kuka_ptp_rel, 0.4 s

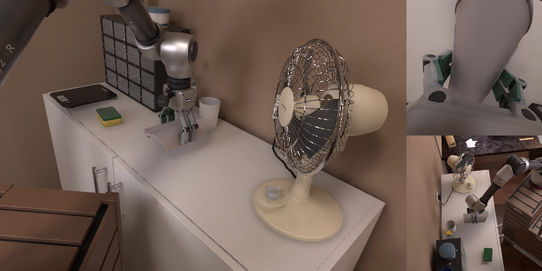R joints -77 45 85 0 50 32, 476 530 63, 0 0 -100, -71 71 0, 89. Camera 554 -244 489, 0 87 -48, 100 4 7

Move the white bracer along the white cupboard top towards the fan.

PTP_REL {A1 6.01, A2 -5.17, A3 10.51, A4 -0.10, A5 -5.37, A6 -5.88}
GRIP(78.7)
